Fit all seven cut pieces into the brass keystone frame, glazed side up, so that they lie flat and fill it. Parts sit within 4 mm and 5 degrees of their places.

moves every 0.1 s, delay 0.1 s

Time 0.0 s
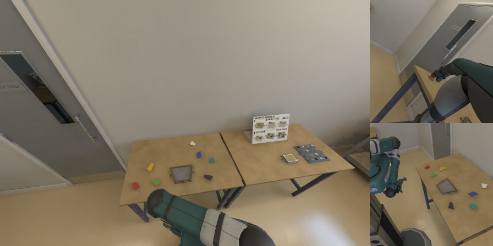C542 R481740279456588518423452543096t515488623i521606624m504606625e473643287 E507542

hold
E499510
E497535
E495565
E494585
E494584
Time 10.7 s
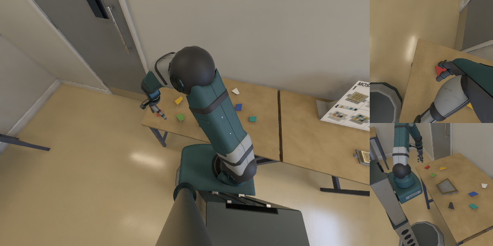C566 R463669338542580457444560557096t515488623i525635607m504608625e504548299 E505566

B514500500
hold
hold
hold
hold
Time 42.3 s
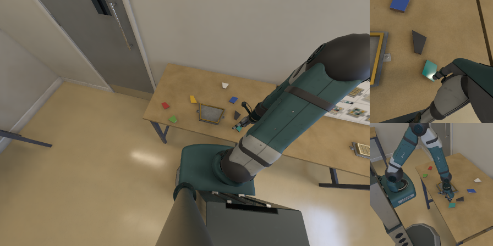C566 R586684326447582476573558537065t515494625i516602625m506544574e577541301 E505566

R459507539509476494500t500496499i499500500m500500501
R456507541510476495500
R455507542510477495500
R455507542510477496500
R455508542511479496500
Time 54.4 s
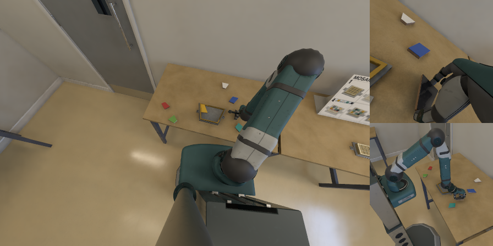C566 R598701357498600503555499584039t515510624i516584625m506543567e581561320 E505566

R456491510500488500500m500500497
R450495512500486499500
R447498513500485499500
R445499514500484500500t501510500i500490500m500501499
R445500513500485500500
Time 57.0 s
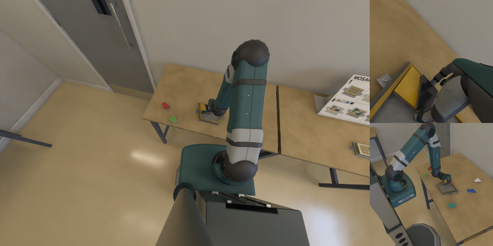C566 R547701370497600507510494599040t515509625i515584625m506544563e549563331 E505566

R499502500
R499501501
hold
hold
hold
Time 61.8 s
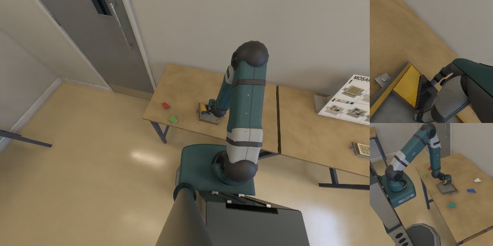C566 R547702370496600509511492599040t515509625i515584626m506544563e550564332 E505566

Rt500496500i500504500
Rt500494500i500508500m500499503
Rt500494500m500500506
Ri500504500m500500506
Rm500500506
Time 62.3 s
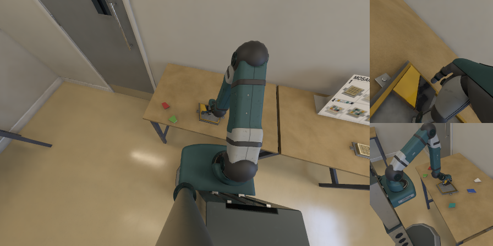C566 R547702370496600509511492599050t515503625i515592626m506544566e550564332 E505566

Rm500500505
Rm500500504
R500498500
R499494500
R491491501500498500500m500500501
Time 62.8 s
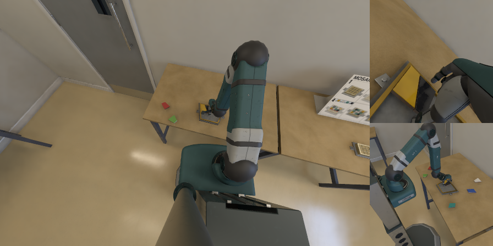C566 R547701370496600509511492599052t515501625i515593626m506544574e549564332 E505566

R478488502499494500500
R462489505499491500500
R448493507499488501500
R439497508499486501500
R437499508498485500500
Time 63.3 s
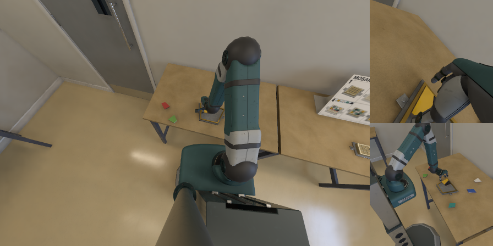C566 R530697373495600507496493600052t515501625i515593626m506544574e541559329 E505566

R436500507498486500500
R436500507499487501500
R435500507499487501500
R435500507499487500500
R436500507498488500500
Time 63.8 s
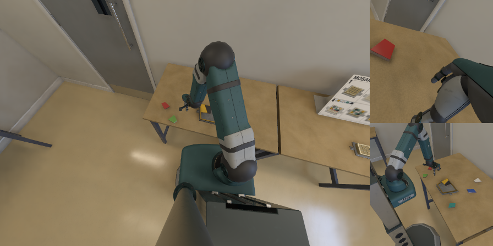C566 R501697377494600503474496596052t515501625i515593626m506544574e523561326 E505566

R437501507498489500500
R440502507499491501500
R446504506499492501500
R456504504500493500500
R469504502500495500500
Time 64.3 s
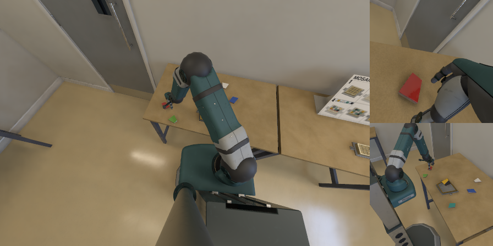C566 R468698381495600499455499589052t515501625i515593626m506544574e509566324 E505566

R483502501
R493500500
R498500500
hold
R500500500500500500500
hold
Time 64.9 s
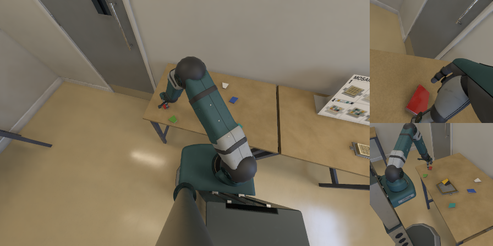C566 R462699382494600499452499588052t515501625i515593626m506544574e505570323 E505566

hold
R500503500t500503500i500496500
R500507500
R500512500t500503500i500496500
R500514500t500503500i500496500
R500512501t500503500i500496500
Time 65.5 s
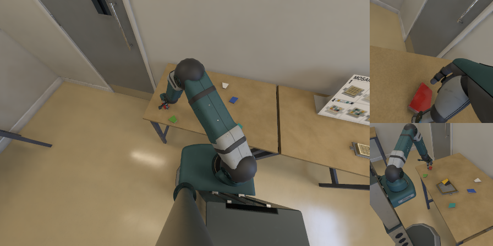C566 R462702382494600498452499588047t515504625i515589626m506544574e504572324 E505566

R500509500t500503500i500496500
Rt500503500i500496500
Rt500503500i500496500
R500500500t500503500i500496500
Rt500503500i500495500
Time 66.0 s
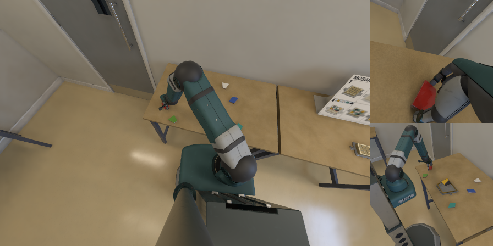C566 R461705382494600498452499588040t515508625i515583626m506544574e503575325 E505566

Rt500503500i500495500
Rt500499500i500499500
Rt500503500i500496500m500500499
Rt501508499i501492499m500500497
Rt501511499i501490499
Rm500500497
Rt501512500i501489499m500500497
R501496500m500500497
R501492500m500500497
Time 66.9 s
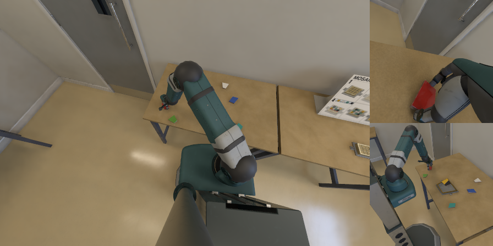C566 R461705382494600498452499588037t515510624i515579625m506544570e503575325 E505566

R505487499500501500500t500512499m500500497
R511483498500502500500
R525483497500504500500i501488499m500500497
R539486495500506500500
R549491494500508500500t500511499m500500497
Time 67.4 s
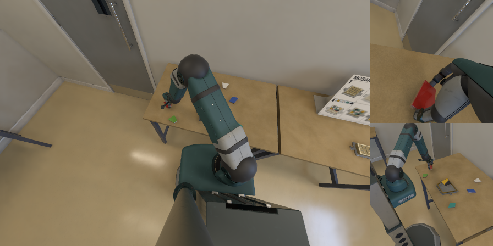C566 R469698381494600499456498590036t515510625i515580626m506544566e507568324 E505566

R554496493500509500500
R557499492500510500500
R558500492499510499500m500501499
R558500493499511499500
R558500493500512500500
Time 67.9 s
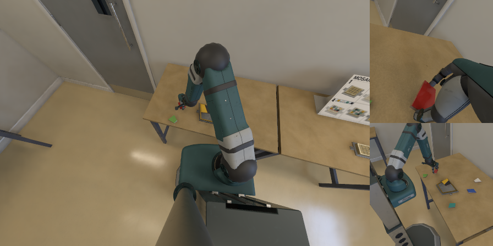C566 R497696376494600500472499596037t515510624i516579626m506544563e519561325 E505566

R559500493500512500500
R559500493500512499500
R559500493500513499500
R559500493500514499500
R559501493500514499500
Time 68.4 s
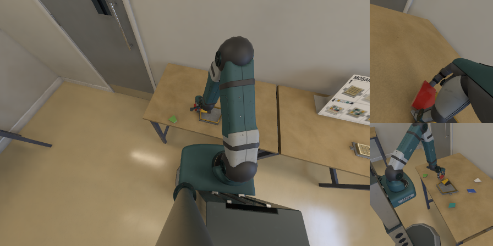C566 R526696372494600502495498600037t515510624i516579626m506545563e535558327 E505566

R557501494500514499500
R552503494500513499500
R546505495500511499500
R535505495499508499500
R523504497500506500500
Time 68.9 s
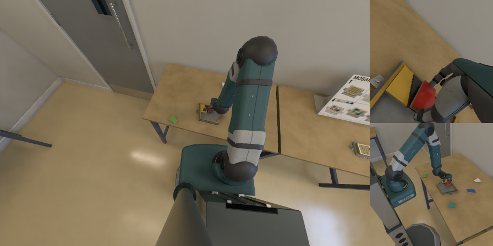C566 R552698369495600503517498598037t515510624i516579626m506545563e551558328 E505566

R512502498500503500500
hold
hold
hold
Rt502512499
hold
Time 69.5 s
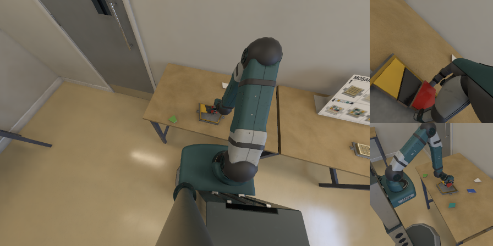C566 R556699368495600503521499598037t515510624i516579626m506545563e555559328 E505566

hold
R500500501
R501501501501501500500
R501503501503501500500
R500504499504501500500
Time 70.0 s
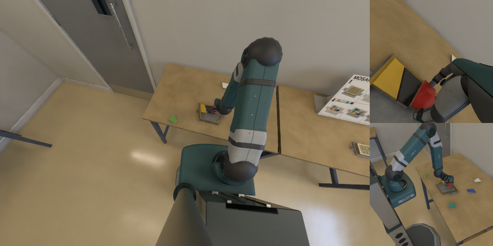C566 R556699368495600503521498598037t516510624i516579626m506545563e555560328 E505566

R500505499504500500500
R500506499503500500500
R500505500502500500500
hold
R499501501
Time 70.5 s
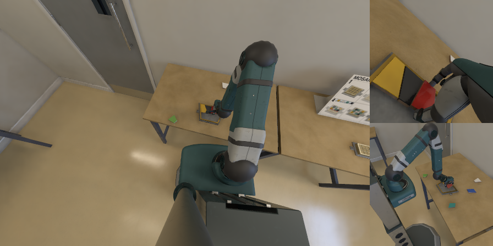C566 R556702368495599509522493597037t516510624i516579626m506545563e556564331 E505566

Rt500511499
R500500500
hold
hold
hold
Rt500506500i500494500
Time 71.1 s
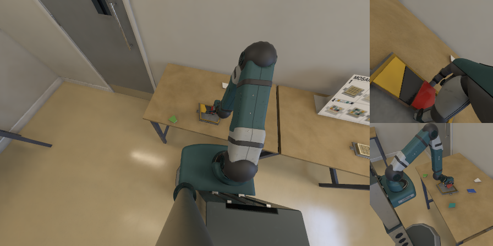C566 R556702369495599509522492597037t516510624i516579626m506545563e555564331 E505566

Rt501500500i500500501
Rt500498500i500502500
Rt500496500i500504500
Rt499492500i500509499m500499503
Rt499494500i500509499m500499507
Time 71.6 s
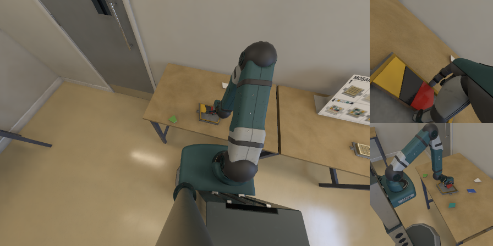C566 R556702369495599509522492597042t516507624i515583626m506545563e555564331 E505566

Rt499498500i500506499m500498508
Ri500501500m500499507
Rm500500505
hold
R500498500
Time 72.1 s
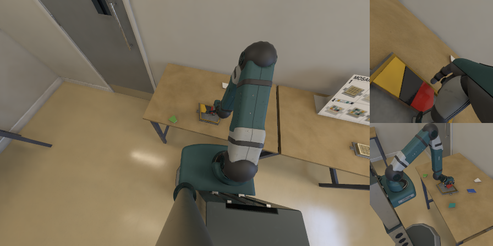C566 R556702369495599509522492597047t515504624i515589626m506543573e555564331 E505566

R499494500m500500501
R492491498500497499500
R481489495500493499500
R467489494499489498500
R453492494499484497500
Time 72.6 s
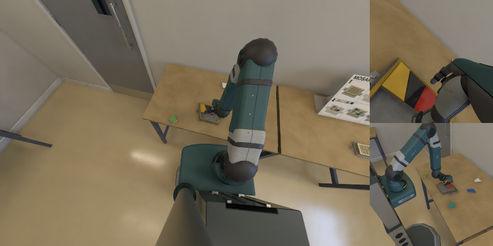C566 R551698367496600509516492598047t515504624i515589626m506543574e553561329 E505566

R444496494499481497500
R440499494499480497500
R439500492499479496500
R439500489499479496500
R438500486499479497500
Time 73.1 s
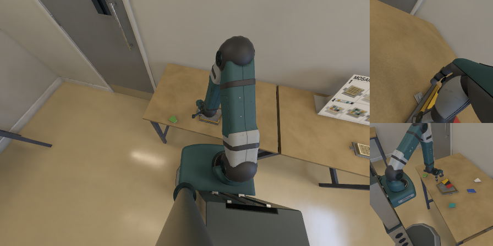C566 R523697364500600506480494598047t515504624i515589626m506543574e535558327 E505566

R439500483500479497500
R441500480500479497500
R443501477500480497500
R446502478500481497500
R450504481500483497500
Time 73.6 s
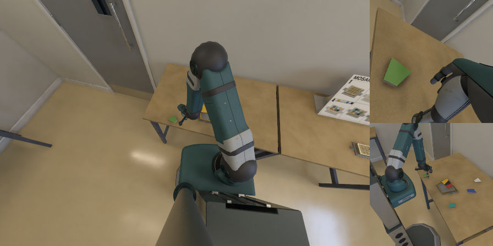C566 R494697355505600507446497584047t515504624i515589626m506543574e516557321 E505566

R459505486500487498500
R471504490500491499500
R483503494500495500500
hold
hold
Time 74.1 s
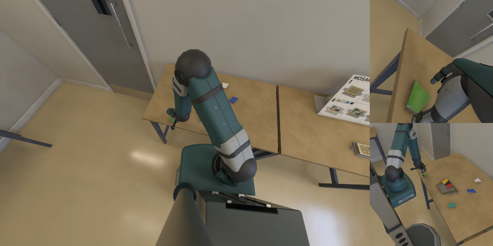C566 R479699350507599508432499573047t515504624i515589626m506543574e506559316 E505566

hold
hold
R500503500t500504500i500496500
R500507500
R500511500t500504500i500496500
R500514500t500504500i500496500
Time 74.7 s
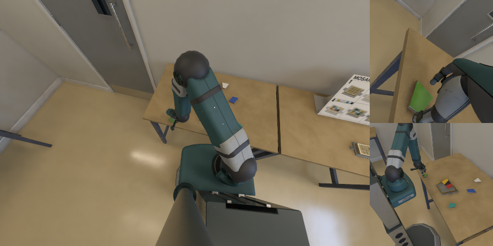C566 R478700350507599508432499573044t515506624i515586626m506543574e505561317 E505566

R500513500t500504500i500496500
R500509500i500496500
Rt500504500i500495500
Rt500504500i500495500
Ri500495500
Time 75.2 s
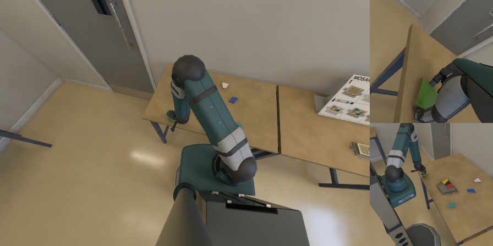C566 R478705350507599508432499573035t515512624i515580626m506543574e503565319 E505566

Rt501499500i500499500
Rt500503500i500496500
Rt501508499i501492499m500500497
Rt501511499i501490499
Rm500500497
Rt500512499i500488498m500500497
R500497500i501488498m500500497
R501493500m500500497
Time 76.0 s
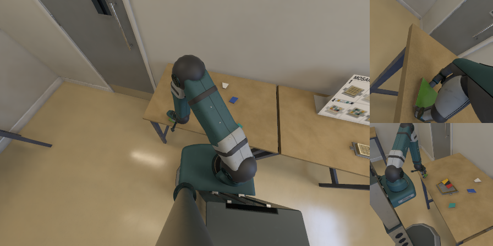C566 R478705350507599508432499573032t515513624i515577625m506543570e503565319 E505566

R504488501500501500500m500500497
R509484502500502500500
R521483505500506501500m500500497
R534485509499510501500
R544491515499514501500
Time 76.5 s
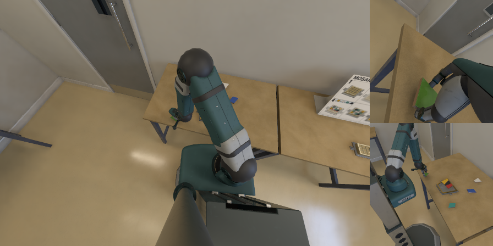C566 R485698351506600508436498577032t515513624i516577625m506543566e507559318 E505566

R550495519499516501500m500501498
R553498521499517501500
R554499520500517501500
R556500518500517501500
R558500516499517501500
